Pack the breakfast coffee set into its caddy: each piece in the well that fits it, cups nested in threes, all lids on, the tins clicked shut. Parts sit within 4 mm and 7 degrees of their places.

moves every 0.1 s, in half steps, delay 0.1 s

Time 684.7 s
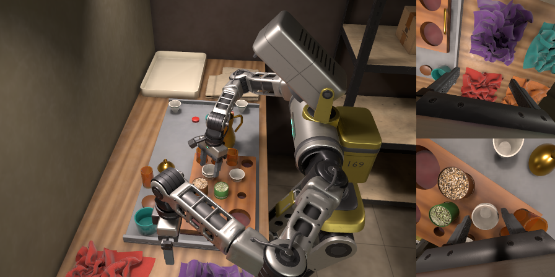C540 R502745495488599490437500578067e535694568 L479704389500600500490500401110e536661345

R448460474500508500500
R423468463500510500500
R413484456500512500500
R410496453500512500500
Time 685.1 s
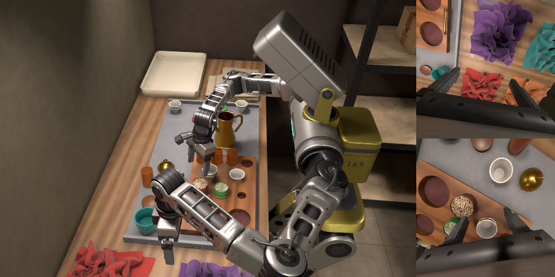C540 R489738489488599491442500582078e528690561 L479704389500600500490500401110e536661345

R408504454500512500500
R408512454501512502500
R408520455501512502500
R413528456501512502500
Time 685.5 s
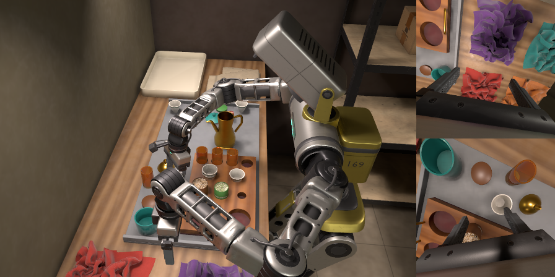C540 R469739479488599493450500587078e518689544 L479704389500600500490500401110e536661345

R415536457499512503500
R426544465499510503500
R444552474501508502500
R463552482501506502500
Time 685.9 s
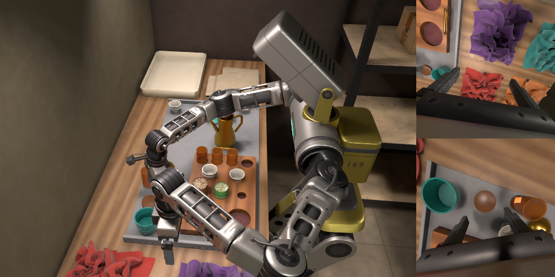C540 R452747470487599493458501591078e514689523 L479704389500600500490500401110e536661345

R482542491
R494528500
hold
R498504501
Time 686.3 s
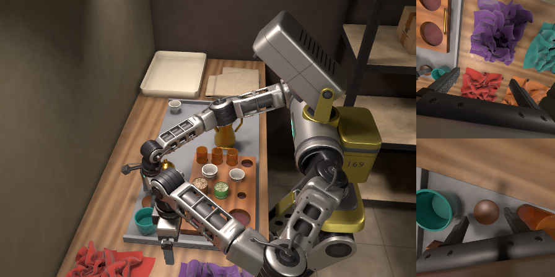C540 R448755469487599494459500591078e514691513 L479704389500600500490500401110e536661345

R500502500
hold
hold
R500512500
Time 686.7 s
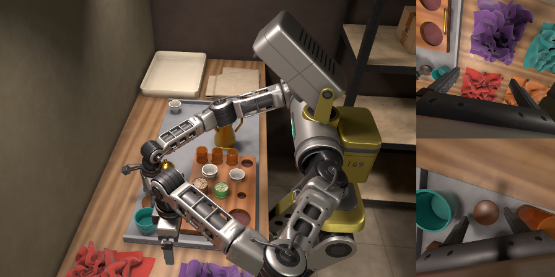C540 R448755469486599494459500591078e515691513 L479704389500600500490500401110e536661345

R500524500
R500526500
R500520500
R500512500
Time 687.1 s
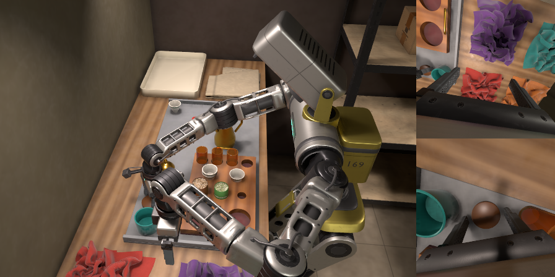C540 R448760469487599494459500591078e515693511 L479704389500600500490500401110e536661345

hold
hold
R500498500500500500474
hold
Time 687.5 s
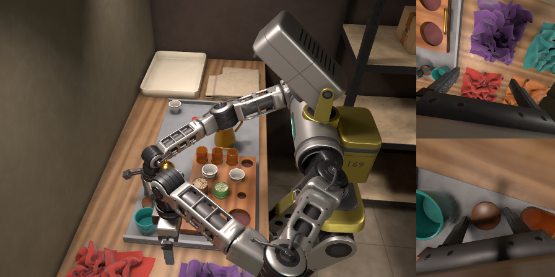C540 R448761469486599494459500591078e515693510 L479704389500600500490500401110e536661345

hold
hold
R500498500
R502482499
R509462501
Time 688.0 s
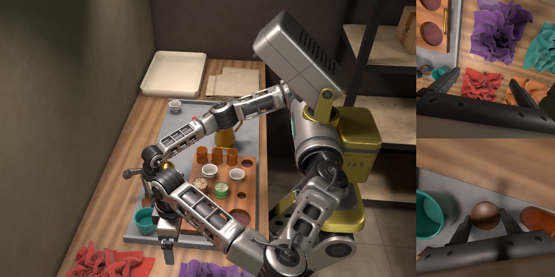C540 R448760469486599494459500591061e515693511 L479704389500600500490500401110e536661345

R529446506
R551436509
R571438511
R584444513
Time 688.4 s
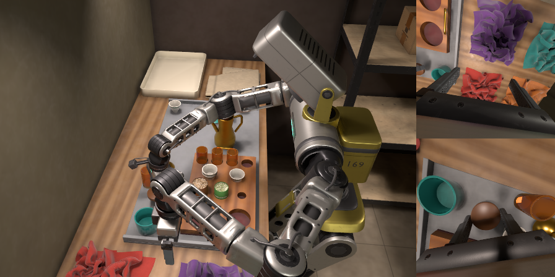C540 R456748470486599494459500591061e514691523 L479704389500600500490500401110e536661345

R593452515
R597458514
R597464514
R597472516
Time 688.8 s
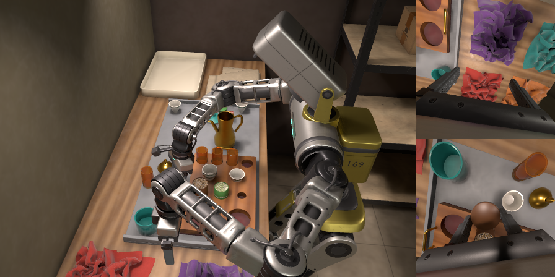C540 R477737473485599494459500591061e517689539 L479704389500600500490500401110e536661345

R584492513
R564514509
R539526504
R515528502
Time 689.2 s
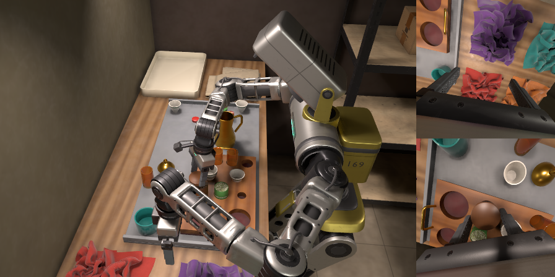C540 R493737476486599494459500591061e520690548 L479704389500600500490500401110e536661345

R502520499
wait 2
R500500500
hold
R500502500
R500504500
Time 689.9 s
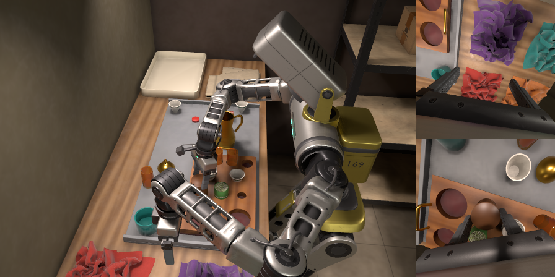C540 R494740476486599494459500591061e521693548 L479704389500600500490500401110e536661345

R500506500
R500510500
R500512500
R500510500
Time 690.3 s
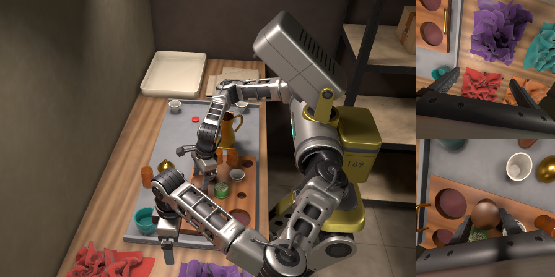C540 R494742476487599494459500591061e521693548 L479704389500600500490500401110e536661345

R500506500
hold
hold
R500500500500500500512
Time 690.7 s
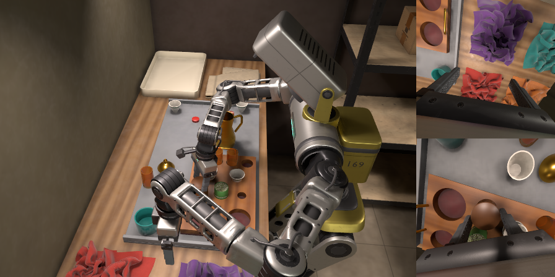C540 R494743476486599494459500591061e522694548 L479704389500600500490500401110e536661345

hold
hold
R500492500
R500480500
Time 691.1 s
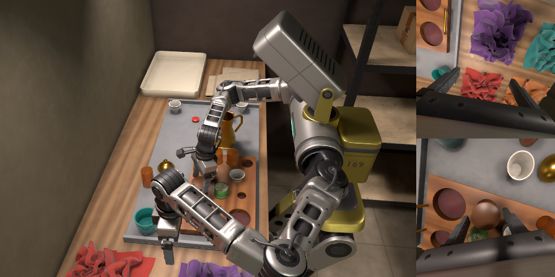C540 R494743476486599494459500591073e522694548 L479704389500600500490500401110e536661345

R495480497
R487490493
R488496495
hold
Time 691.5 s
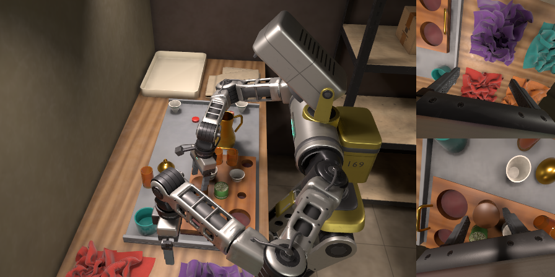C540 R493740475486599494459500591073e521692547 L479704389500600500490500401110e536661345

hold
R500500500500500500460
R500500500500500500460
R500500500500500500460
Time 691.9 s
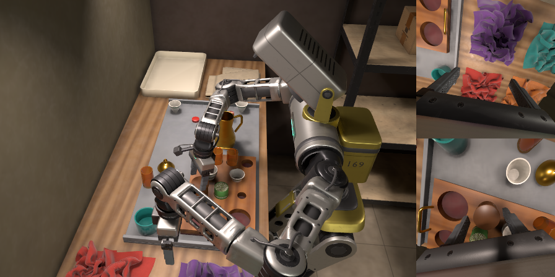C540 R492740475486599494459500591071e520692547 L479704389500600500490500401110e536661345

R500500500500500500468
hold
hold
hold
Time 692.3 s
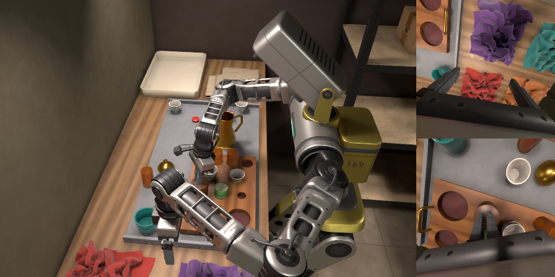C540 R492740475487599494459500591007e520692547 L479704389500600500490500401110e536661345

R500506500
R500516500
R500520500
R500520500
R500524500
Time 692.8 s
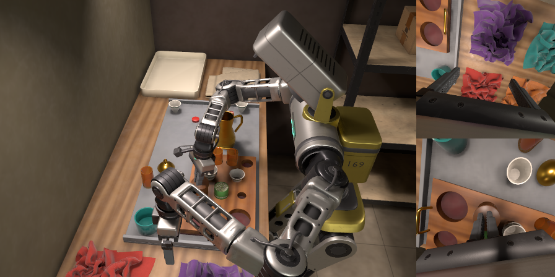C540 R492741475486599494459500591007e521693547 L479704389500600500490500401110e536661345

hold
hold
R502508499
R500494500
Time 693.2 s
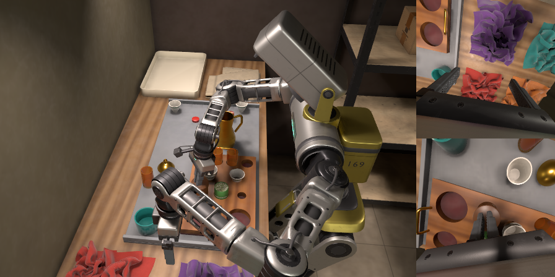C540 R492741475486599494459500591007e521693547 L480704389500600500490500401110e536661345

R491482505
R478472511501500497540
R451480526504500492540
R426492538505500490540
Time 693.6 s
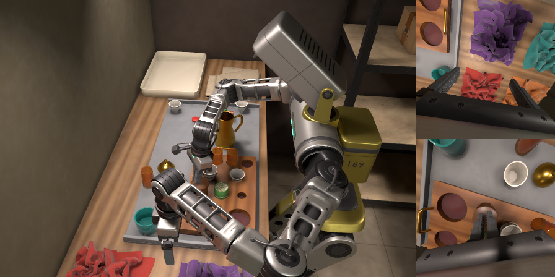C540 R490738476487599494460500591007e520691547 L479704389500600500490500401110e536661345

R415506543505500488537
R416518541505500488500
R429532535503500491500
R448540527505500494500
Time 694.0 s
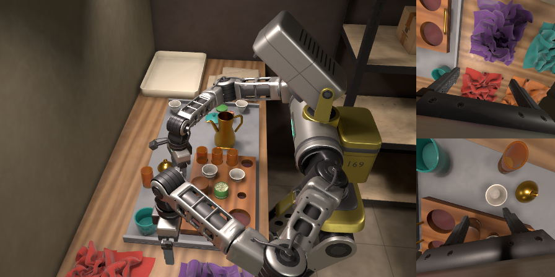C540 R472739485497600498460500591074e518688543 L479704389500600500490500401110e536661345

R470540518503500497500
R487530506
R496516501
hold
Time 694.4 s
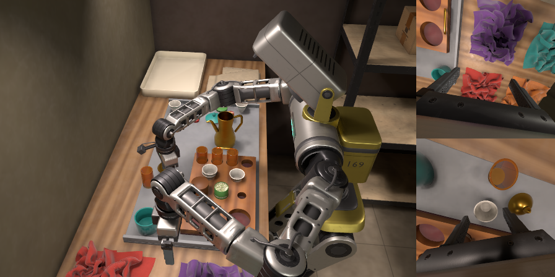C540 R465747489500600500460500591074e517689539 L479704389500600500490500401110e536661345

hold
hold
R500512500
R500524500
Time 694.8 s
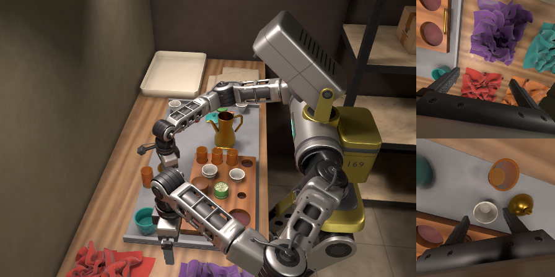C540 R464747489500600500460500591074e517690539 L479704389500600500490500401110e536661345

R500526500
R500520500
R500512500
hold
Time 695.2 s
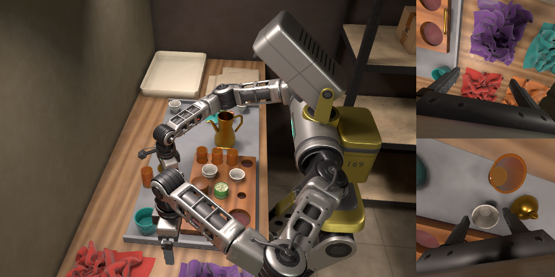C540 R465752489500600500460500591074e517692538 L479704389500600500490500401110e536661345

hold
R500500500500500500477
hold
hold
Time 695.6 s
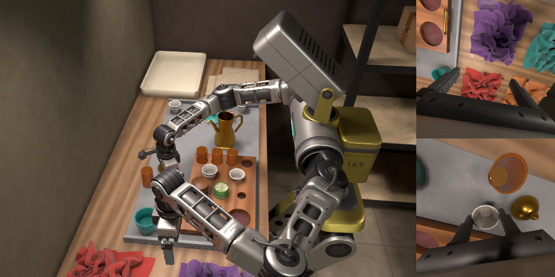C540 R464753489500600500460500591055e517692538 L479704389500600500490500401110e536661345

hold
R502496499
R504482501
R511464501
R533448506
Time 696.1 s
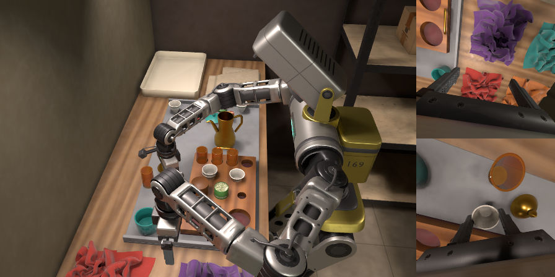C540 R465750489500600500460500591055e517691539 L479704389500600500490500401110e536661345

R558438511
R576440514
R585446515
R589454516
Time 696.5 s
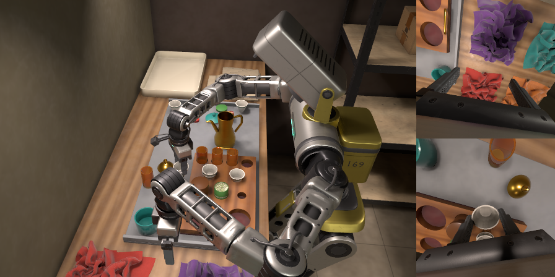C540 R479737492499600500460500591055e520688549 L479704389500600500490500401110e536661345

R591464517
R586478515
R575496512
R549524508
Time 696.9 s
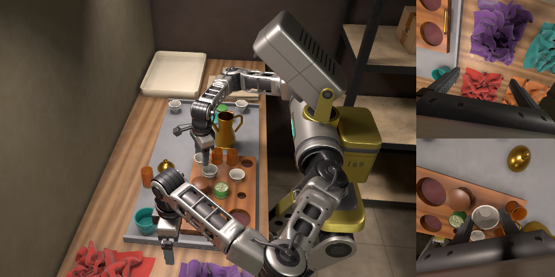C540 R498731495499600500459500591055e526686560 L479704389500600500490500401110e536661345

R525546505
R509550501
R502542499
R500530500
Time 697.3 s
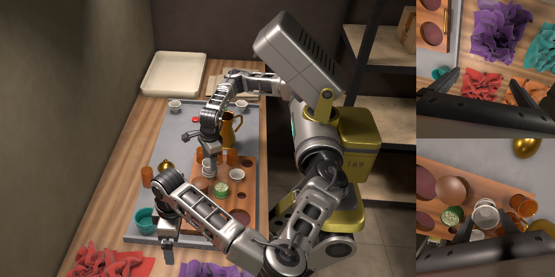C540 R503740496500600500460500591055e529690563 L479704389500600500490500401110e536661345

R500522500
hold
hold
R500500500
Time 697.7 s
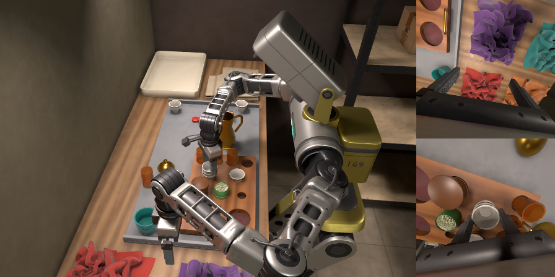C540 R503743496500600500460500591055e530692563 L479704389500600500490500401110e536661345

hold
R500500500500500500512
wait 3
R500498500
R501484504
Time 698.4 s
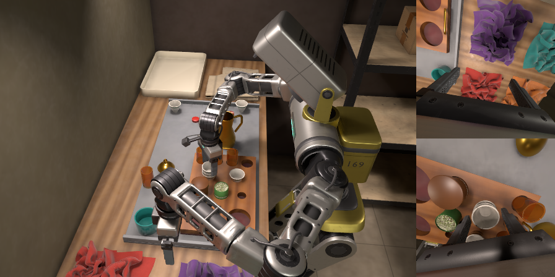C540 R503744496500600500460500591067e530692563 L479704389500600500490500401110e536661345

R504466511500498500516
R508448533500496500500
R516440556500494500500
R521446573500490500500
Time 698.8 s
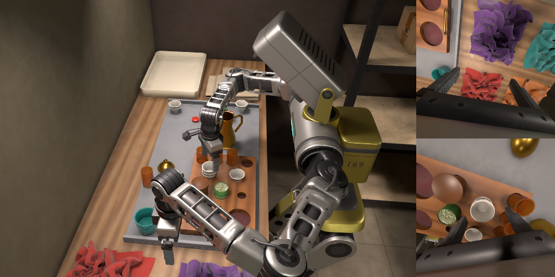C540 R503737499500600500458500591083e531689566 L479704388500600500490500401110e536661345

R524456583500488500500
R526466588500488500500
R527472592502488499500
R527476592501488497500
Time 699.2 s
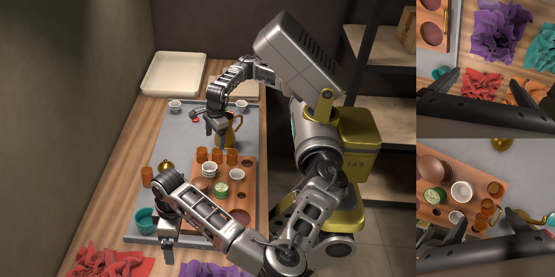C540 R509726517499600499451500587083e544682579 L479704389500600500490500401110e536661345

R527478592499488498500
R527482592500488500500
R527486592502488499500
R524494583502490499500
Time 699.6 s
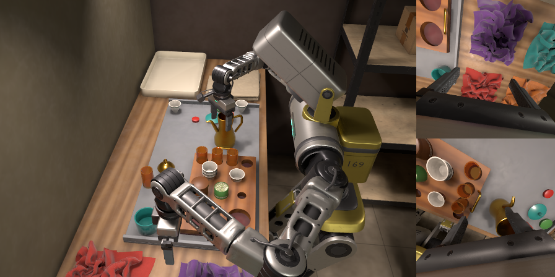C540 R515721538500600499443500582083e564677590 L479704389500600500490500401110e536661345

R519500567500492500500
R514510544500494500500
R507514523
R503510510
